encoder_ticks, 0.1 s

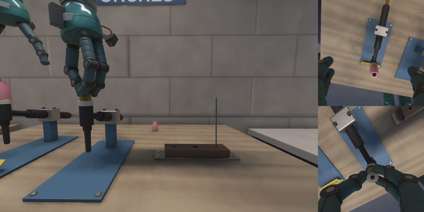R joints 138 28 -84 80 -67 88 28, 459 93 174, 1 -1 -100, -61 -79 0, 8, tips 0 -13 145, 12 12 147, -12 13 146. L joints 127 70 -76 68 -77 109 -61, 582 314 257, 0 0 -100, 0 -100 0, 126, tips 0 75 145, 12 -74 147, -12 -74 147. Torso joints 392. Base. Camera 188 -15 162, 98 -15 -9, -15 -99 0
3614,2369,1088,2958,1290,3054,2367,8,0,-13,145,12,12,147,-12,13,146,3495,2848,1183,2824,1176,3283,1350,126,0,75,145,12,-74,147,-12,-74,147,392,0,0,2048

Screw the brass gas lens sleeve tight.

3653,2372,1037,2958,1331,3020,2677,0,0,5,136,12,-4,140,-12,-2,140,3499,2850,1185,2823,1176,3286,1349,126,0,75,145,12,-74,147,-12,-74,147,391,0,0,2048
